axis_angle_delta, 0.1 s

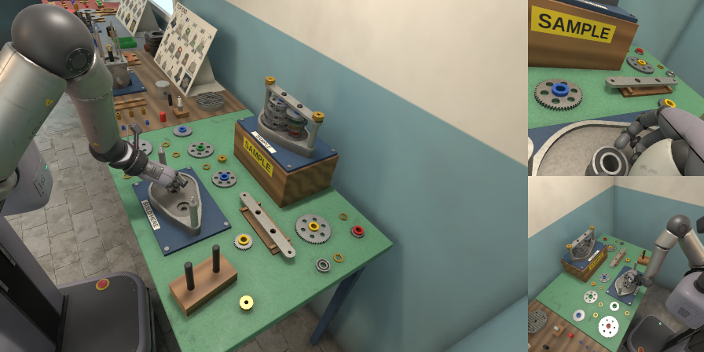R 381 51 57, 27 36 -89, 79 -61 -1, 18, tips 14 17 91, 14 59 92, 5 38 53, -8 36 47. Base. Camera 369 -567 636, 30 68 -67, 94 -32 10

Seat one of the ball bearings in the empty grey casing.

position: 0.0 0.0 0.0; rotation: 0.05 1.00 0.06 0.1; gripper: 0.4; thumb: 0.0 0.6 -0.2; index: 0.1 -0.8 -0.3; middle: 0.0 0.0 0.1; ring: 0.0 0.0 0.1
base: 0.0 0.0 0.0
